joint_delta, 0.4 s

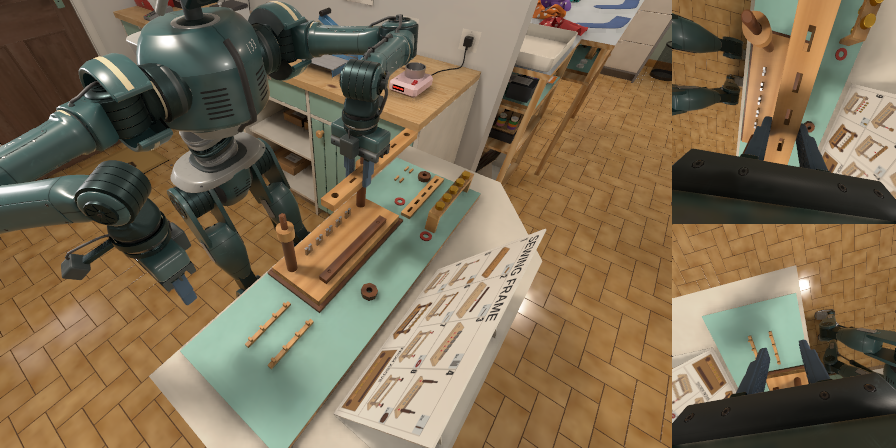R joints 91 80 -80 116 -85 100 -53, 372 -370 242, 0 0 -100, -100 1 0, 42. L joints 96 19 -86 94 96 -96 -15, 444 30 252, 0 0 -100, 100 0 0, 34. Torso joints 416. Base. Camera 762 -433 712, -43 52 -74, 78 62 -2

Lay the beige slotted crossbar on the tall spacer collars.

R499501499501499498500500 L520394513507525498615467 T501 B500500500
